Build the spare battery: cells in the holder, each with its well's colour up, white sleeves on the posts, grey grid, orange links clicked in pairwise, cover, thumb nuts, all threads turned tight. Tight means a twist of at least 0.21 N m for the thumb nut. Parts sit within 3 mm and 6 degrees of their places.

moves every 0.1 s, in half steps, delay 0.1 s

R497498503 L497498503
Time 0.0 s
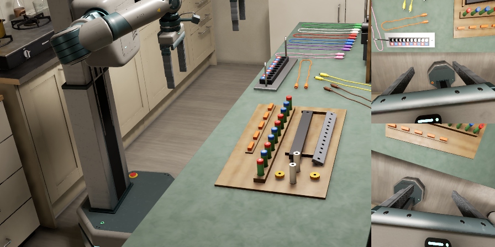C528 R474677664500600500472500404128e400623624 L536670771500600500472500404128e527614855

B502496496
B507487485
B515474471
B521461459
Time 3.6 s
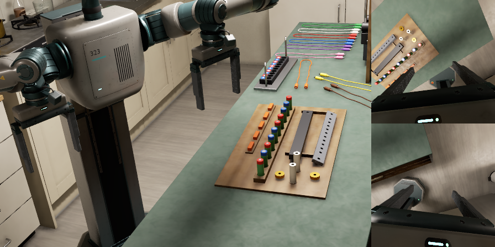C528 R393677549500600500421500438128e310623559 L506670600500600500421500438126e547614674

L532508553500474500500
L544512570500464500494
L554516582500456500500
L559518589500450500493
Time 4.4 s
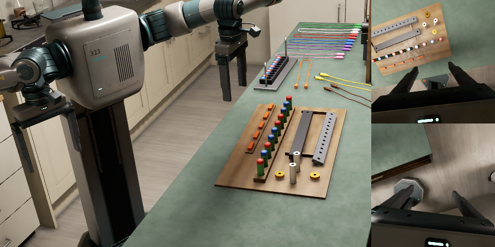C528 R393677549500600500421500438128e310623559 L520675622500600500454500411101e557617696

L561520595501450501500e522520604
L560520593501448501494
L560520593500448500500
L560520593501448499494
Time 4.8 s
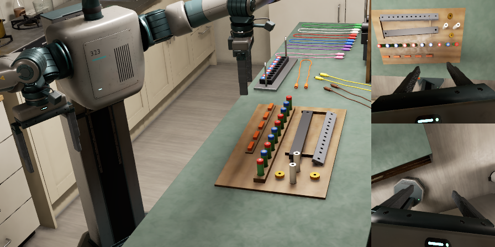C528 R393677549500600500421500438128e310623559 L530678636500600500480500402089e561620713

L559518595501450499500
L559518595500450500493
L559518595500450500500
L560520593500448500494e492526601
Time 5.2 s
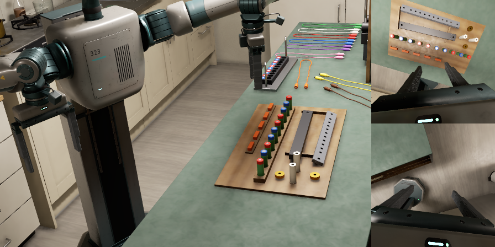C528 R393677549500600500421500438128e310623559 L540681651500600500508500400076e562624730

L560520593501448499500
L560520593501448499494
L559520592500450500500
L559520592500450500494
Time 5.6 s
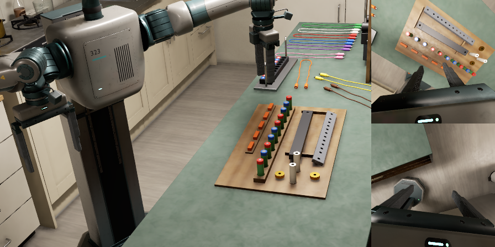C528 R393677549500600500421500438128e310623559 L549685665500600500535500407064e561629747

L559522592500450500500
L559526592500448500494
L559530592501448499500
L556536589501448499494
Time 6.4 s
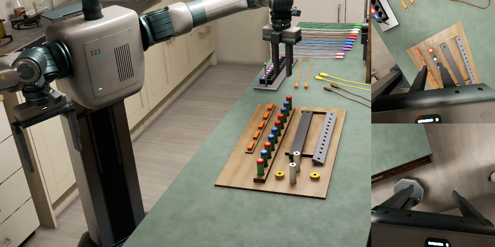C528 R393677549500600500421500438128e310623559 L568696692500600500580500440039e552641774

L529584547501462499500
L518586531501476499500
L509578517501488499500
L503560508
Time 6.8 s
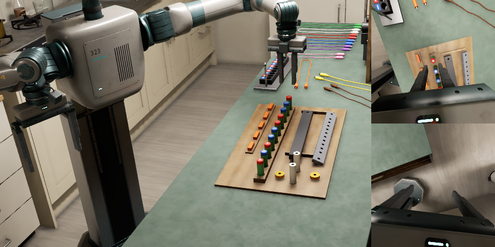C528 R393677550500600500421500438128e310623559 L572709700500600500590500457035e548645781

L500536503
L499518501
hold
hold
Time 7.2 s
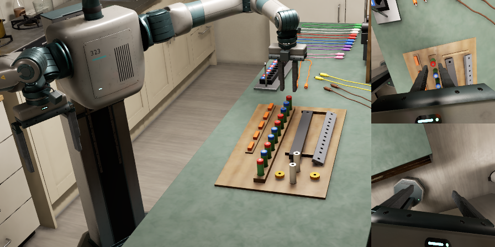C528 R393677550500600500421500438128e310623559 L573715700500600500591500458035e548646781

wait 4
L497496503
hold
hold
hold
L499512501
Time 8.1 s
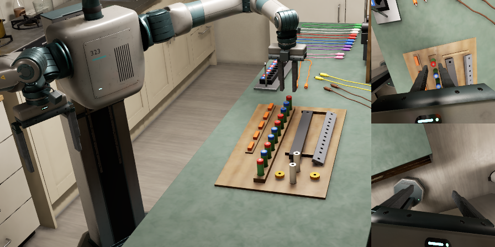C528 R393677550500600500421500438128e310623559 L573715700500600500591500458035e548646782

L499526501
L499546504
L500556503
L499554504
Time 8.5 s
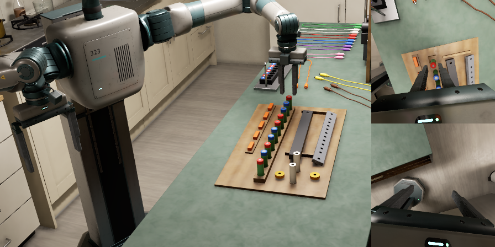C528 R393677549500600500421500438128e310623559 L573720701500600500591500458035e548647782

L499542501
L499526501
hold
hold
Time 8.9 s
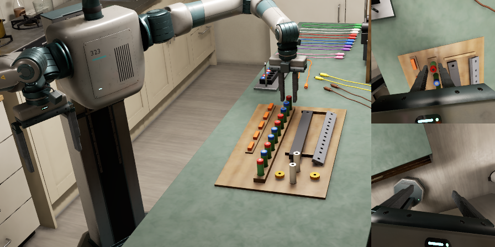C528 R393677550500600500421500438128e310623559 L573726701500600500591500458035e548648781

L497500500500500500465
hold
hold
hold
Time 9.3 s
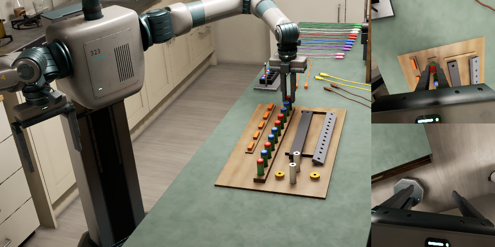C528 R393677550500600500421500438128e310623559 L573727701500600501591500458019e548648781

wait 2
L499484501
L497468503
L499444510
L500428523
L504424554
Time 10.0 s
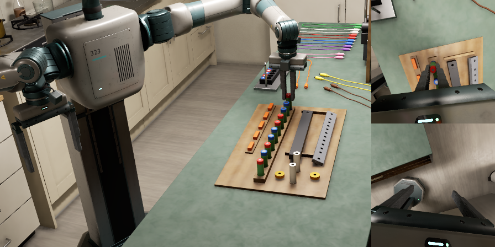C528 R393677549500600500421500438128e310623559 L573723701500600500591500458019e548647782

Re501500499 L509428583e457514559
L511442613e441524576
L514458630e431534581
L514472641e424536582
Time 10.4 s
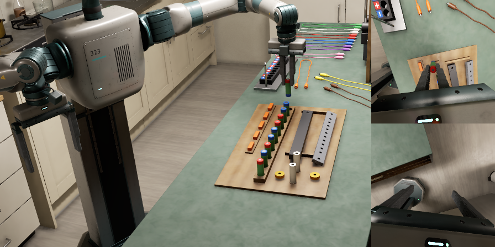C528 R393677549500600500421500438128e310623559 L574712711500600500591500458019e541649790

L514480644e424538574
L515484647
L515486647
L515488647e422506561
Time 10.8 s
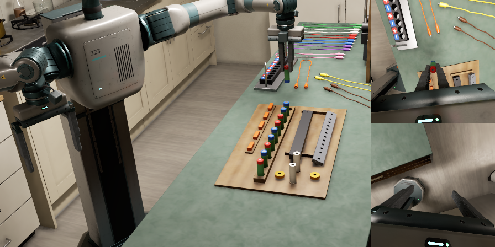C528 R393677550500600500421500438128e310623559 L577708734500600500591500458019e529655803

L515488647e426482557
L515486647e426464554
L516486648e433460547
L516482648
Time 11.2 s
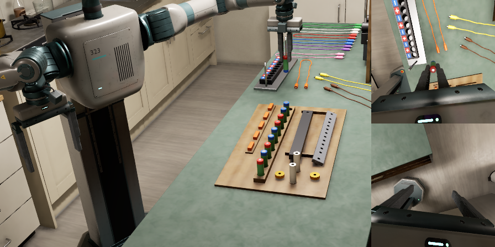C528 R393677550500600500421500438128e310623559 L579707757500600500591500458019e517654812

L516484648
L515484647e450468529
L515486647e458468524
L515486650
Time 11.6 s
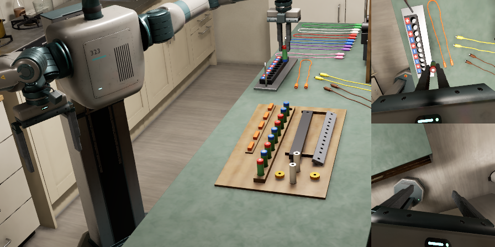C528 R393677550500600500421500438128e310623559 L582705780500600500591500458019e508650818

L515488647
L515494647
L516504643e490498504
L513522628e499506501
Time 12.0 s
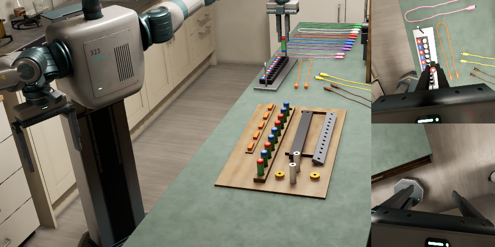C528 R393677550500600500421500438128e310623559 L585703803500600500591500458019e503646821

L509538609
L506550575
L504552545
L500548520
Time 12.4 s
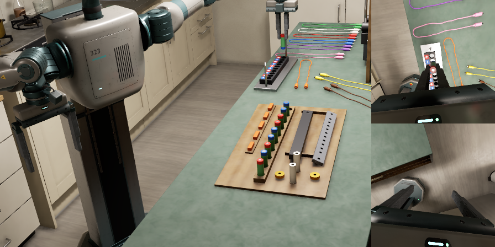C528 R393677550500600500421500438128e310623559 L587708821500600500591500458019e503647821

L497540509
L497526503
hold
L497504500
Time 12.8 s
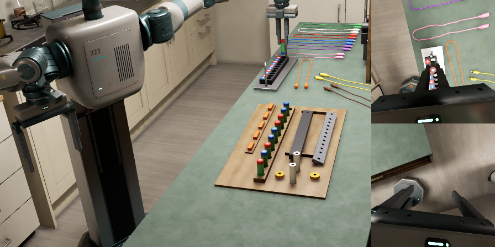C528 R393677550500600500421500438128e310623559 L588715824500600500591500458019e503649821

L497500500
hold
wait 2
L500506503
L502512507
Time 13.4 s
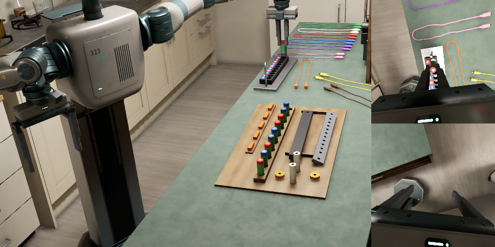C528 R393677550500600500421500438128e310623559 L588716824500600500591500458019e503649821

L503516506
L500514503e501512499
L499514501
L497516500
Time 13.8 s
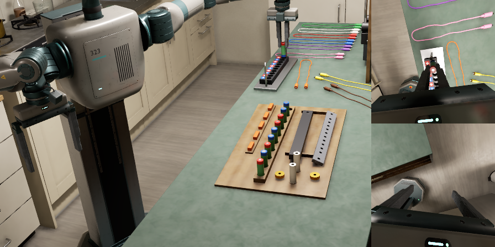C528 R393677550500600500421500438128e310623559 L588719824500600500591500458019e503650820

L497522500
L497526500
L497526500
L497522500
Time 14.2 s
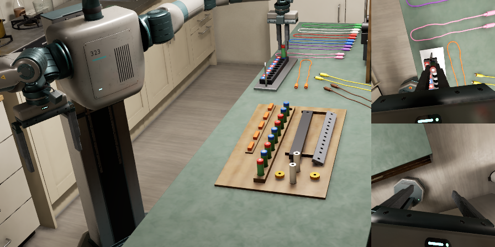C528 R393677550500600500421500438128e310624559 L588722824500600500591500458019e503651820

L497514500
hold
hold
hold
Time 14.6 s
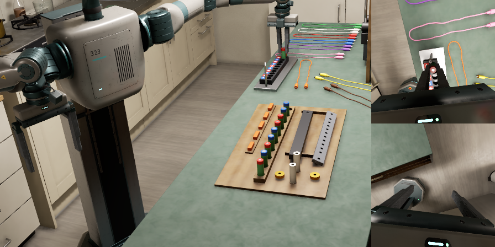C528 R393677550500600500421500438128e310624559 L588725824500600500591500458019e503652820

L497500500500500500515
hold
hold
L499498501
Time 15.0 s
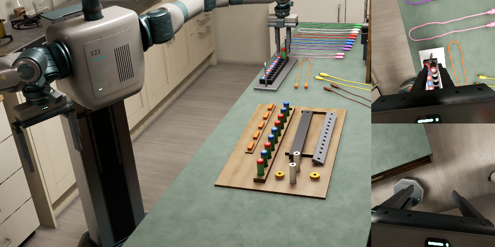C528 R393677550500600500421500438128e310624559 L588726824500600501591500458034e503652820

L499490501
L499474501
L497454497e496490502
L496432490e501484501
L491422469
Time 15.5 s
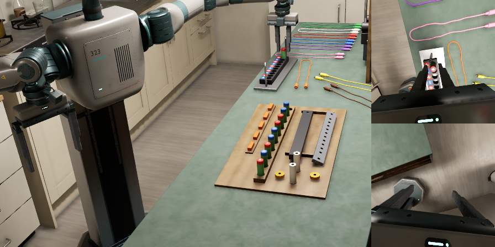C528 R393677550500600500421500438128e310624559 L588723824500600500591500458034e503651820

L487422438
L482436408
L479452380e496492502
L476468363e504498498
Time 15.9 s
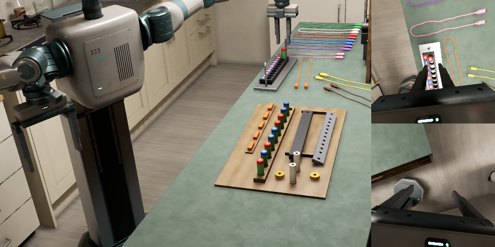C528 R393677550500600500421500438128e310623559 L587711816500600501591500458034e502648821

L476480352e514500494
L475488349e521502490
L474492348e531502485
L474492348e536500482
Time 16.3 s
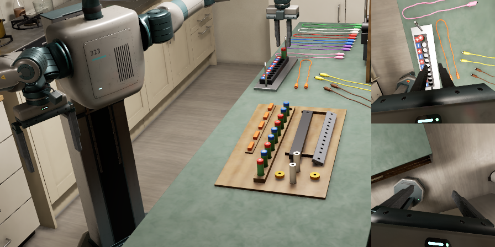C528 R393677550500600500421500438128e310623559 L584708794501600501591500458034e503647820

L474494348e545504476
L474494348
L475494346
L474494348
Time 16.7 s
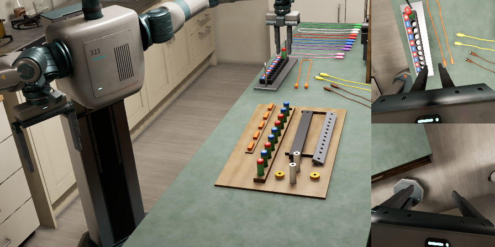C528 R393677550500600500421500438128e310623559 L580707770501600501591500458034e510648817

L474494348
L475494349e579498446
L475494349497500500500e583502436
L475494349
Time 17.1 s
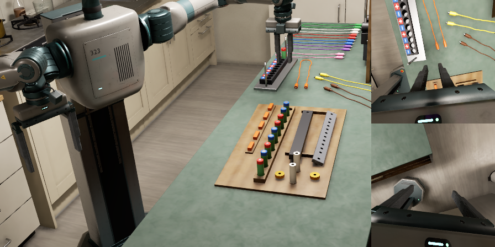C528 R393677550500600500421500438128e310623559 L577706746500600501591500458034e521646810

L474492348
L474494348
L473496349
L474502351
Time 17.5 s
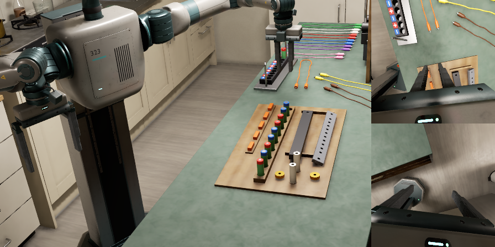C528 R393677550500600500421500438128e310623559 L573705722500600501591500458034e535646797

L474512353
L477526368
L482544391
L486554425
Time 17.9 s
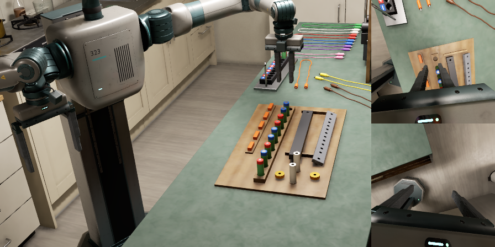C528 R393677549500600500421500438128e310623559 L570707699500600501591500458034e548646781

L491554458
L494542480
hold
L499510499
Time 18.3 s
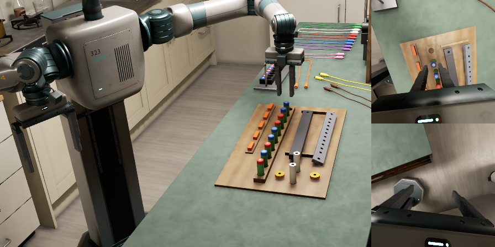C528 R393677549500600500421500438128e310623559 L568715689500600501591500458034e553648773

hold
hold
hold
L500512500
L500526500
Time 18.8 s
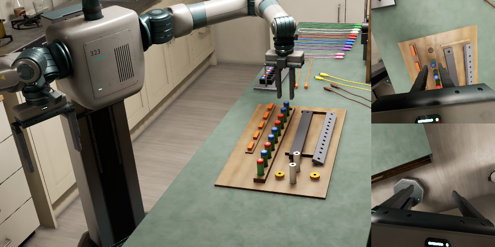C528 R393677549500600500421500438128e310623559 L568717689500600500591500458034e553648773

L500542500
L500550500e504504496
L499548501e503504494
L499538501e504500496
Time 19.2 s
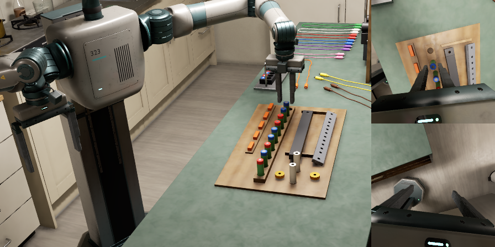C528 R393677549500600500421500438128e310623559 L568722689500600500591500458034e553649772

hold
L499510501
hold
L499500501500500500465
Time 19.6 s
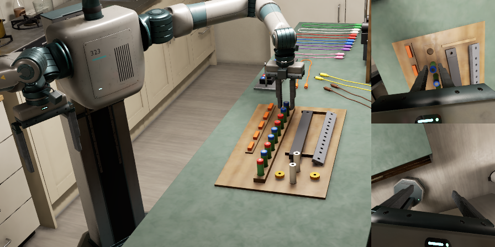C528 R393677550500600500421500438128e310623559 L568727689500600500591500458034e553649772

hold
hold
hold
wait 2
L499482501
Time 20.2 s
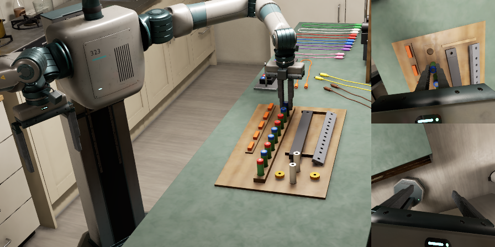C528 R393677549500600500421500438128e310623559 L568727689500600500591500458019e553649772

L499466501
L500442511
L501428525
L506424558
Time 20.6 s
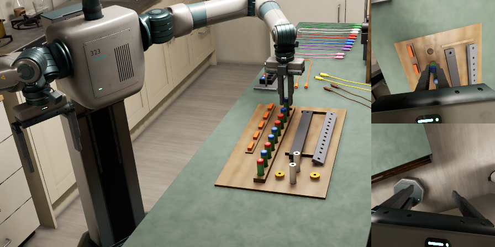C528 R393677549500600500421500438128e310623559 L569722690500600500591500458019e553648773

L510430590
L513446620
L516460640
L516474648
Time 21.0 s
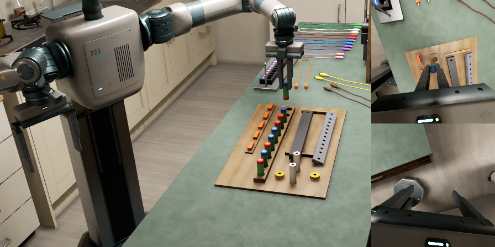C528 R393677550500600500421500438128e310623559 L571712703500600500591500458019e547647783

L517482652
L517486652e414500592
L517488652e411502584
L516488651e414506575
